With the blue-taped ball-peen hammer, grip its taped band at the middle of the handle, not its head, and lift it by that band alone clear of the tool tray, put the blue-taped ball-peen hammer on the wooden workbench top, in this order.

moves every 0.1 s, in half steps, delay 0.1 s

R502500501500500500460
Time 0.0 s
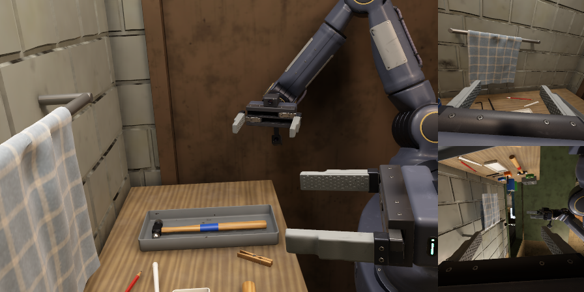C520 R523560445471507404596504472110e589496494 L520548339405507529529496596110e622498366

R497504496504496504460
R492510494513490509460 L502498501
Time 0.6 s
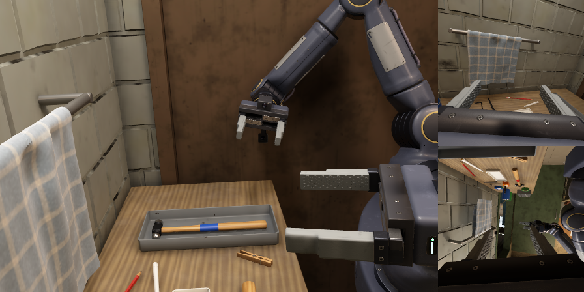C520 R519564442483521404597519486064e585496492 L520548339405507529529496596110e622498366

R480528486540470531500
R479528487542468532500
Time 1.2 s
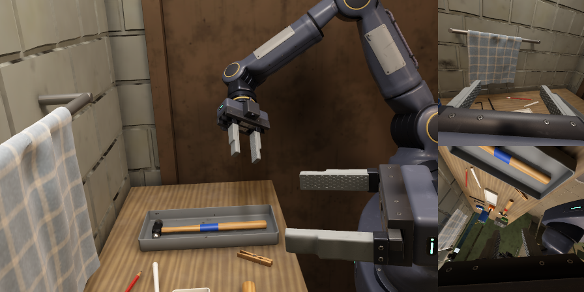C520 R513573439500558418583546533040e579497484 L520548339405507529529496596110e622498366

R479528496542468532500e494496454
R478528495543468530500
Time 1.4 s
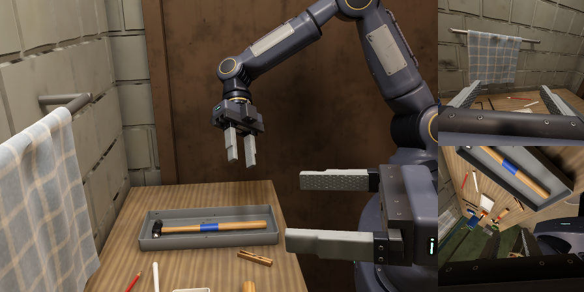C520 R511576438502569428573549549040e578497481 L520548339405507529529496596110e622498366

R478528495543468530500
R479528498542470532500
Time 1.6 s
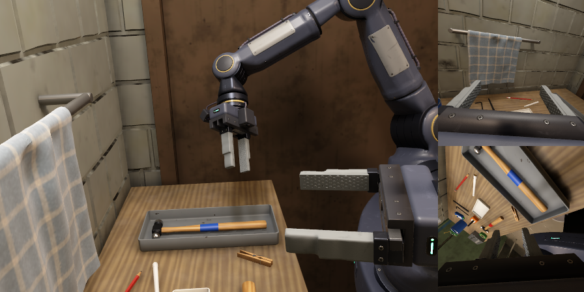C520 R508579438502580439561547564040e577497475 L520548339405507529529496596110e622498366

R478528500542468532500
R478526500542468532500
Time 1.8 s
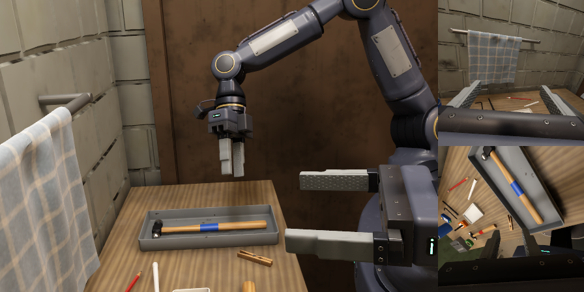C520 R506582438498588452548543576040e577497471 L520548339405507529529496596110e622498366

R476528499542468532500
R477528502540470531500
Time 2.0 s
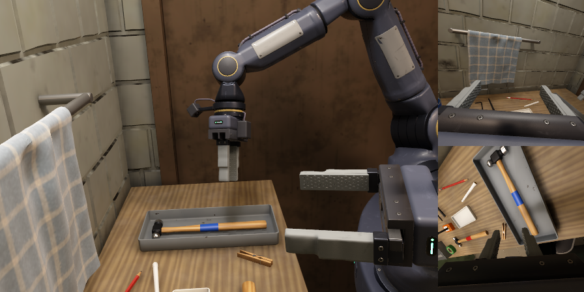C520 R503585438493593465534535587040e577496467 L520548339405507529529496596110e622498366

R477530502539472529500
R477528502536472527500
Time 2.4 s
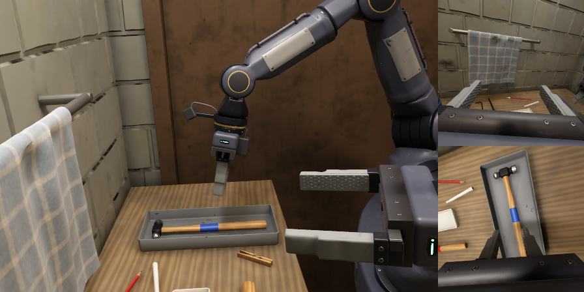C520 R498591438479597487509515598040e578497458 L520548339405507529529496596110e622498366

R490520502522484518500
R492516503516488513500
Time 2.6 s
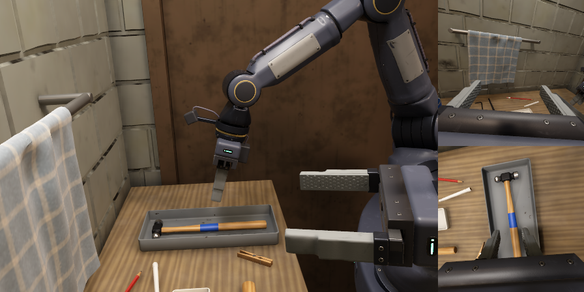C520 R496594438472596495502506600040e579497454 L520548339405507529529496596110e622498366

R496508503510494507500
hold
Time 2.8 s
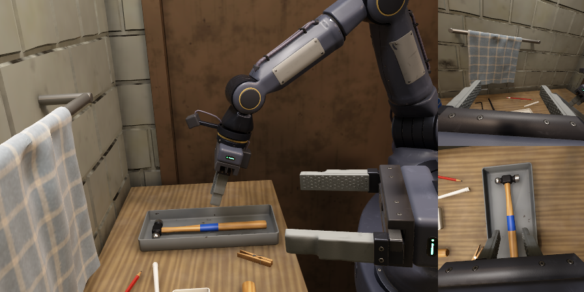C520 R495595438469595498498501600040e579497451 L520548339405507529529496596110e622498366

hold
hold
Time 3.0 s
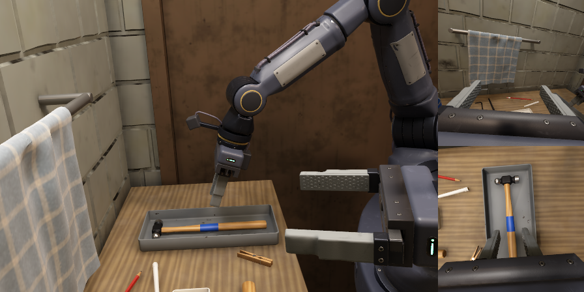C520 R495595438468595500497500600040e579498450 L520548339405507529529496596110e622498366

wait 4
R496518503
R490538502500498500500
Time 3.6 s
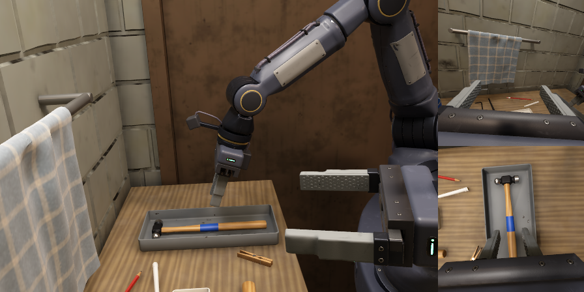C520 R495595438468595499498500600040e579498450 L520548339405507529529496596110e622498366

R487554500 L502500501
R484556496
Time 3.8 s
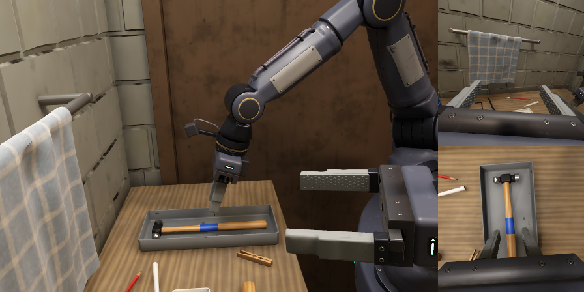C520 R494602438469595499497500600040e575500449 L520548339405507529529496596110e622498366

R486554497497500501500
R488544501
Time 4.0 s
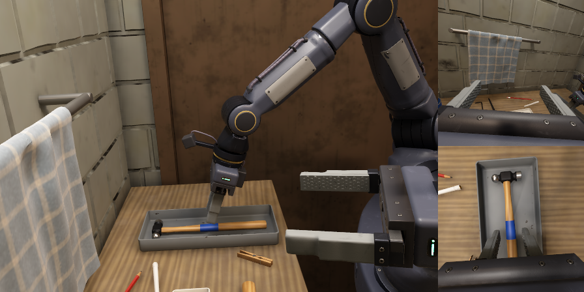C520 R492607438469595499497500600040e573502448 L520548339405507529529496596110e622498366

R493532501
R496520500
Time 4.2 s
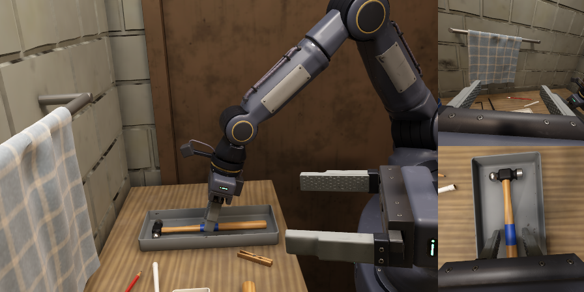C520 R491612438468595498497501600040e568505448 L520548339405507529529496596110e622498366

R498510499 L502498501
hold
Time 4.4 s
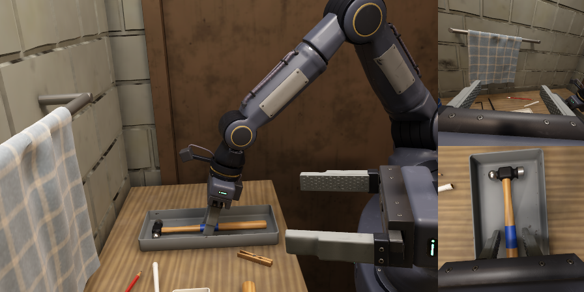C520 R490613438468595498497501600040e568506448 L520548339405507529529496596110e622498366

R502498501
R501498503500500500460
R501500503
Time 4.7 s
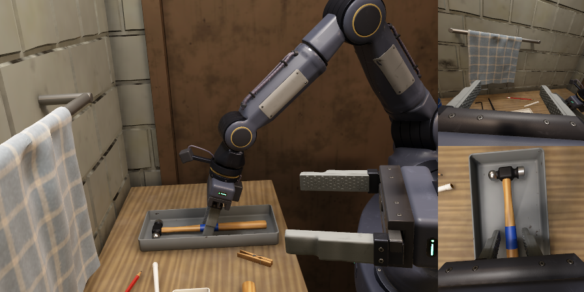C520 R490613438468595498497501600040e567506447 L520548339405507529529496596110e622498366

hold
hold
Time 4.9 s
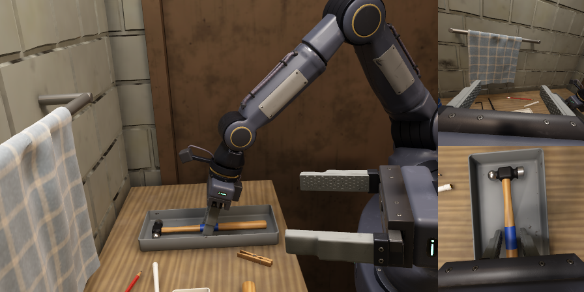C520 R490613438468595498497501600026e567506447 L520548339405507529529496596110e622498366

hold
hold
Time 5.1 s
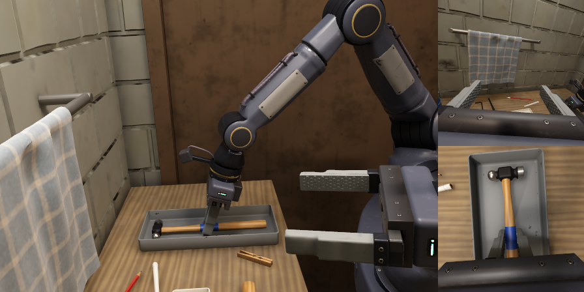C520 R490613438468595498497501600020e567506447 L520548339405507529529496596110e622498366

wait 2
R502484501500500496500
R500468500501500489500
R497452501502500483500e502498501
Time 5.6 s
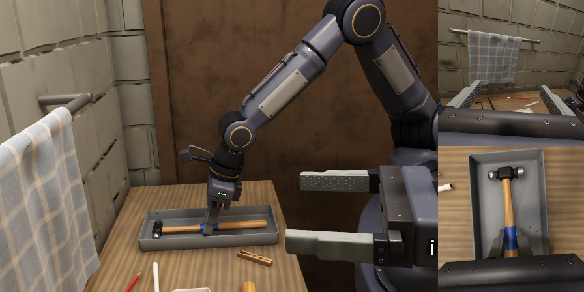C520 R491613438470595499497501600020e567506448 L520548339405507529529496596110e622498366

R496444500501500476500
R494436499501500471500
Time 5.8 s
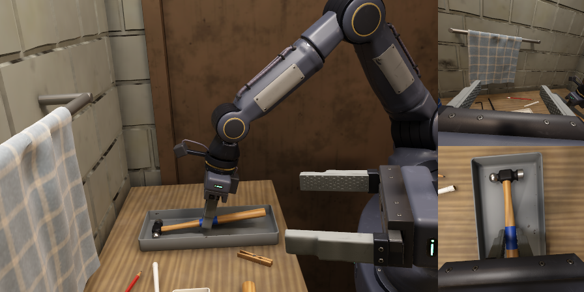C520 R490608438476597499497500600020e568506448 L520548339405507529529496596110e622498366

R490436502502500470500
R488442501501500471500
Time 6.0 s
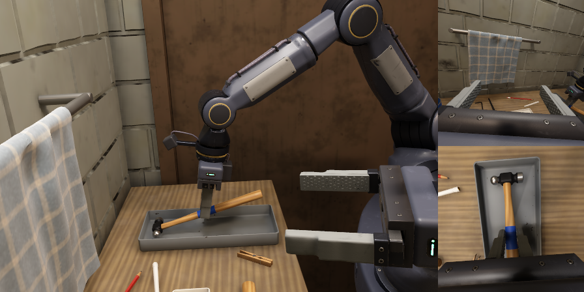C520 R489600437489599500497500600020e564508449 L520548339405507529529496596110e622498366

R487448500501500476500
R488458501500500482500
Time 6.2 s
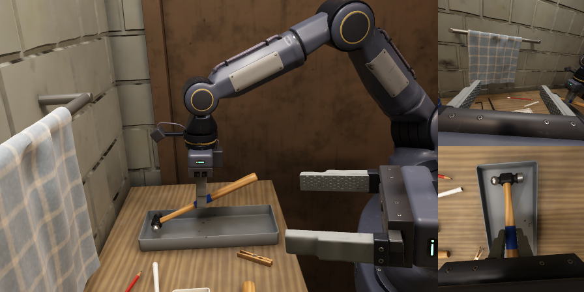C520 R488595437497600500497500600020e562510450 L520548339405507529529496596110e622498366

R490466502501500485500
R491472500500500487500
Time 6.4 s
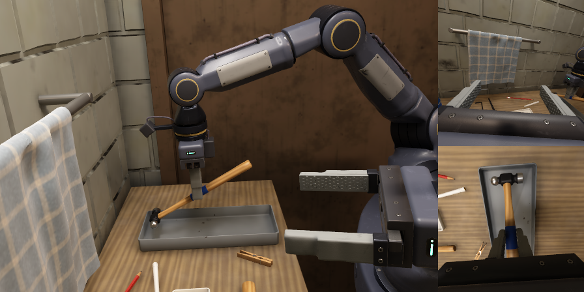C520 R486590437506600500497500600020e557514450 L520548339405507529529496596110e622498366

R491474500500500491500
R496468500500500496500
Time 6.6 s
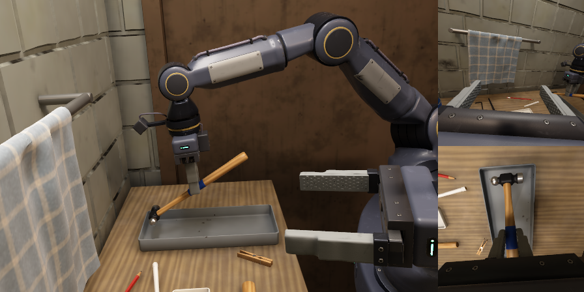C520 R485588437511599500497500600020e555518450 L520548339405507529529496596110e622498366

R497460501
R499448502
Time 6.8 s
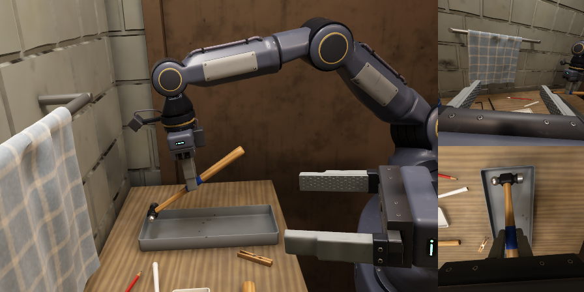C520 R485584437513599501497500600020e554518450 L520548339405507529529496596110e622498366

R502442501
R502446501
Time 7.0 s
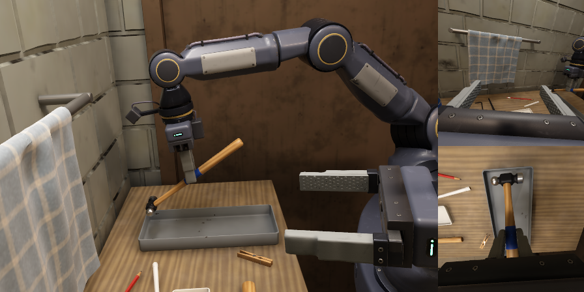C520 R484579437513599501497500600020e554518451 L520548339405507529529496596110e622498366

R502460501
R502478501
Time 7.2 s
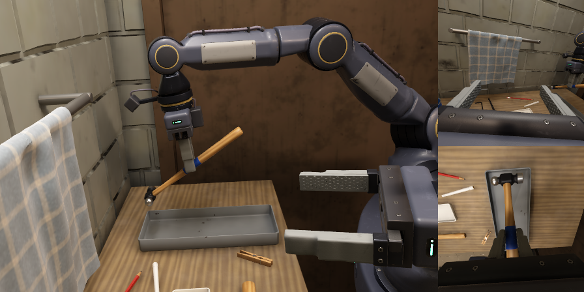C520 R484574437512599501497500600020e554518451 L520548339405507529529496596110e622498366

hold
hold
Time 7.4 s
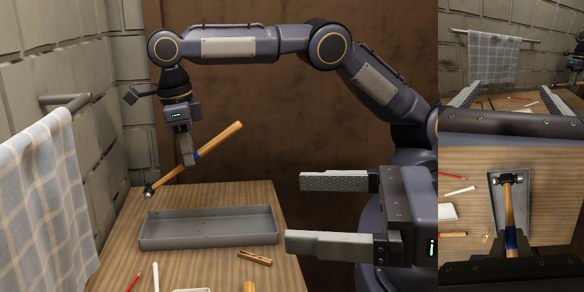C520 R484573437513599501497500600020e554518451 L520548339405507529529496596110e622498366

hold
R501496521500500504500
R500496540499500506500
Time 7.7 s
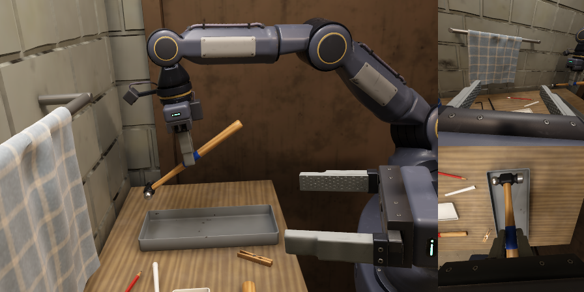C520 R484573437513599501497500600020e554517452 L520548339405507529529496596110e622498366

R497496563500500509500
R495496578500500513500
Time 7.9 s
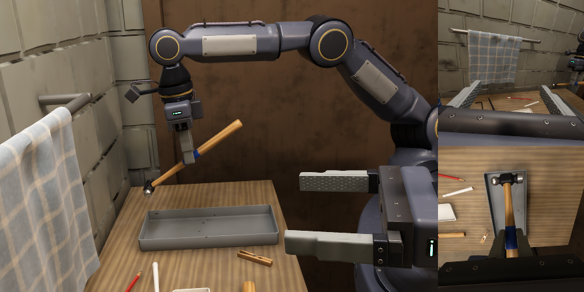C520 R484572441511599500497500600020e555516453 L520548339405507529529496596110e622498366

R493496590501502516500
R493500599500502518500
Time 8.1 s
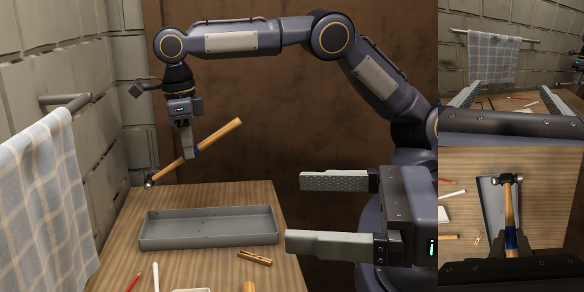C520 R483572449507600500497500600020e557513457 L520548339405507529529496596110e622498366

R494520597499500520500e528470539
R495544585499500520500
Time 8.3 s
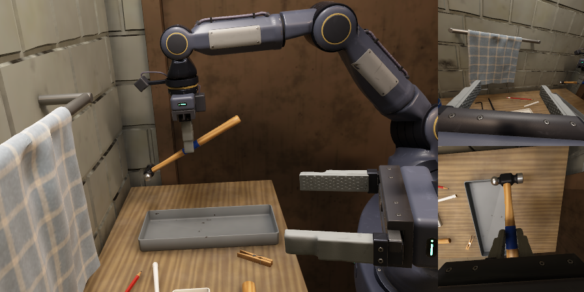C520 R482573458501600500497500600020e560509461 L520548339405507529529496596110e622498366

R500564554500500518500
R501574525501502516500
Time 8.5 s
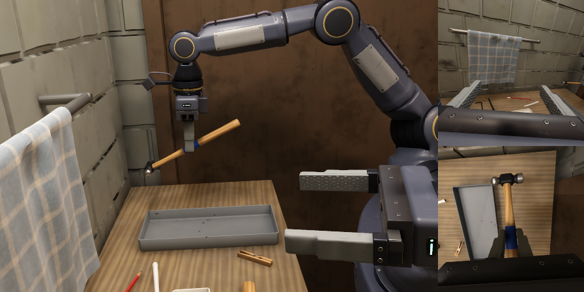C520 R482577467494600500497500600020e563507465 L520548339405507529529496596110e622498366

R504570506501500512500
R507558499501500507500
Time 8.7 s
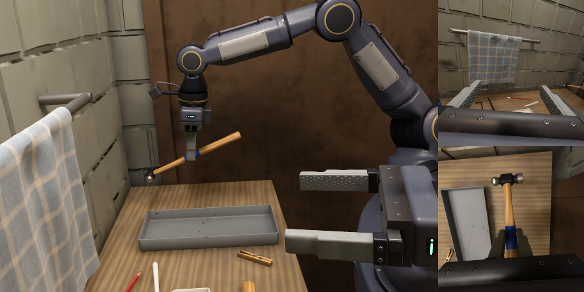C520 R482585471489599500498500600020e564506466 L520548339405507529529496596110e622498366

R514548498
R523544498
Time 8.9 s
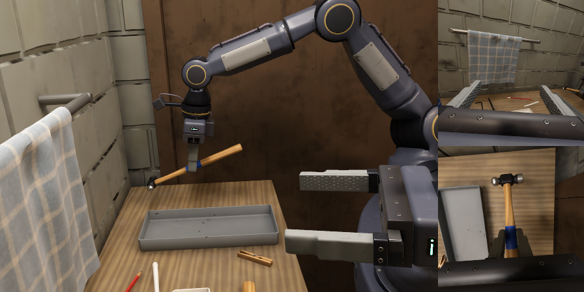C520 R482591471486599500498500600020e563506466 L520548339405507529529496596110e622498366

R527538500499500506500
R529538501499500511500
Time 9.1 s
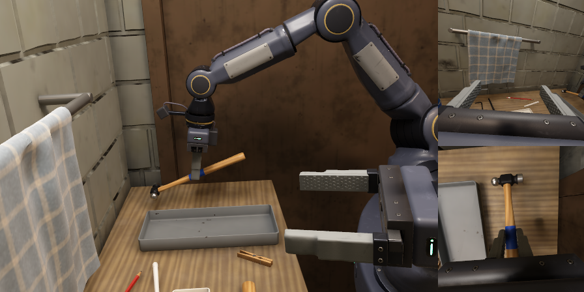C520 R484597471486599500498500600020e564506466 L520548339405507529529496596110e622498366

R529542501499500515500
R524546501499500520500
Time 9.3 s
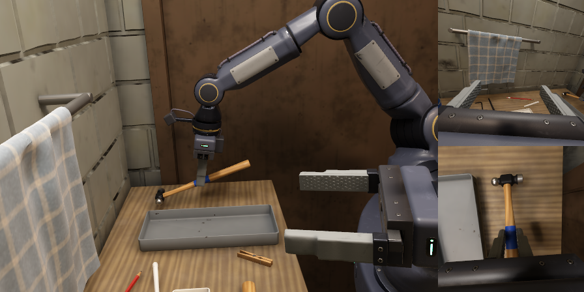C520 R487601471483598500498500600020e565505467 L520548339405507529529496596110e622498366

R520548501499500520500
R515544501500500518500
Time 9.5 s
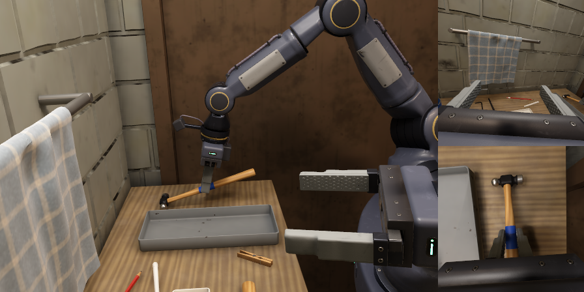C520 R489606471476597500498500600020e567503467 L520548339405507529529496596110e622498366

R511536501
R506526501501500503522
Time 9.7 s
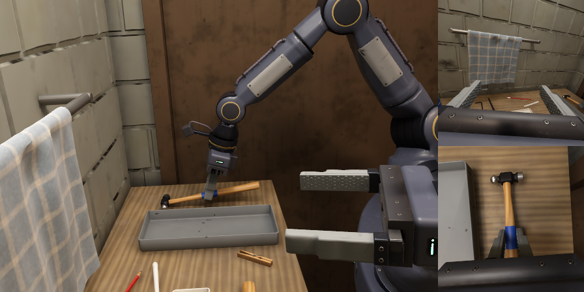C520 R490610471469595499498500600020e567503468 L520548339405507529529496596110e622498366

R504512502
hold
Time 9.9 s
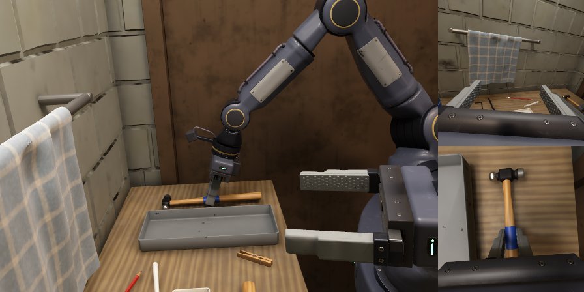C520 R491613471468595500498500600020e566504468 L520548339405507529529496596110e622498366

R502500501
hold
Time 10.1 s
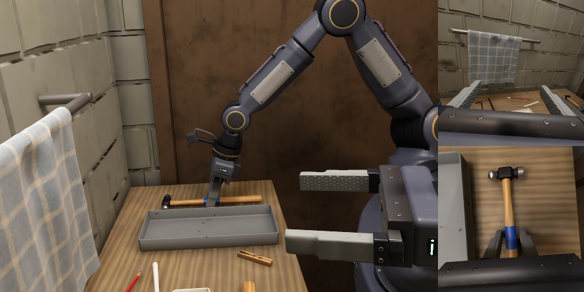C520 R491614471468595500498499600038e566504468 L520548339405507529529496596110e622498366

hold
hold
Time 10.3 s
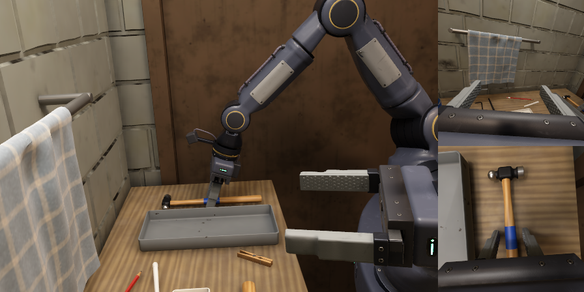C520 R491614471468595500498500600042e566504468 L520548339405507529529496596110e622498366

hold
R506484501
R513468502
R518448500
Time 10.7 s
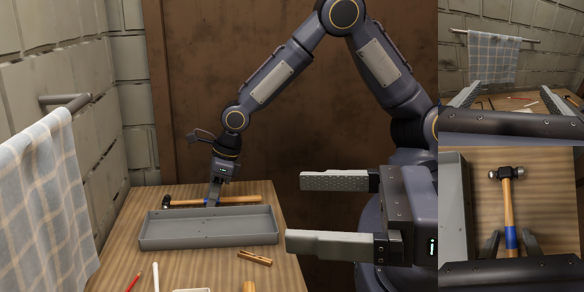C520 R491613471468595500498500600042e567504468 L520548339405507529529496596110e622498366

R522438500500500500528
R524432501
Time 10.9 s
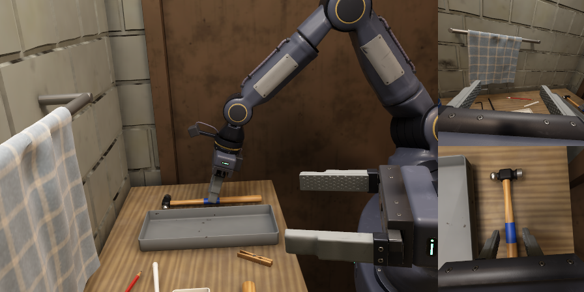C520 R493608471468595500498499600042e570501468 L520548339405507529529496596110e622498366

R523432503
R521440502
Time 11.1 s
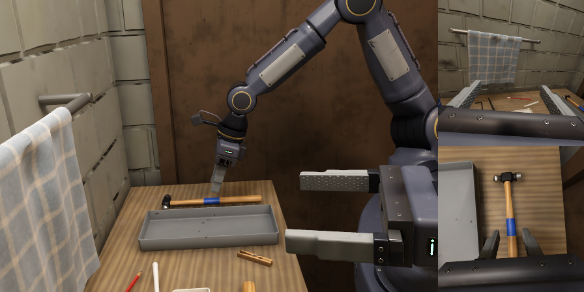C520 R495601471468595500498500600042e576497469 L520548339405507529529496596110e622498366

R520446501
R515458501e530486497
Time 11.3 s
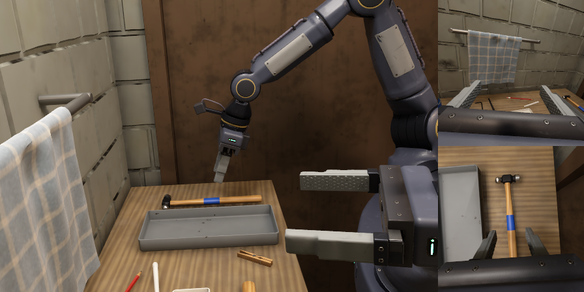C520 R497595471468595500498500600060e581495469 L520548339405507529529496596110e622498366

R512466499
R506482501
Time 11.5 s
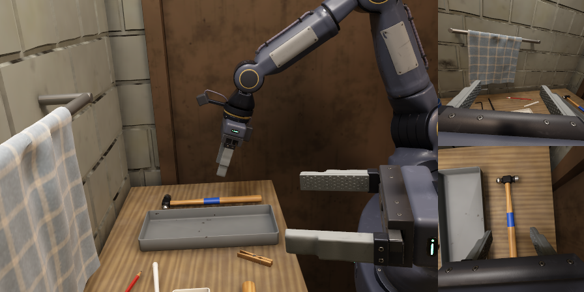C520 R499589471468595500498500600070e585493469 L520548339405507529529496596110e622498366

hold
hold
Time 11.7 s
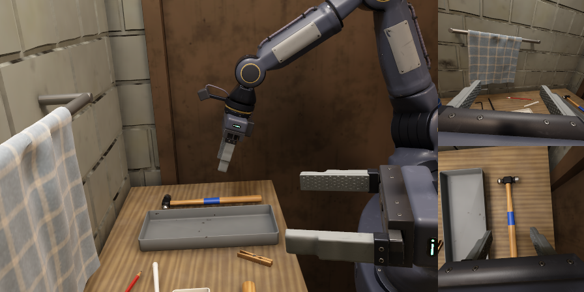C520 R500588471468595500498500600070e586492469 L520548339405507529529496596110e622498366

hold
hold
